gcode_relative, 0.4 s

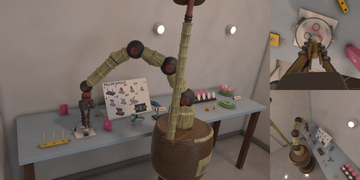R 550 385 86, 1 1 -100, 1 -100 -1, 13. Base. Camera -644 1179 938, 64 -67 -38, -70 -71 7

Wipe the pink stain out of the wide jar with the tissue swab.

G91 G1 X29.9 Y-14.9 Z-0.3 A0.0 B0.0 C0.0 S0.1
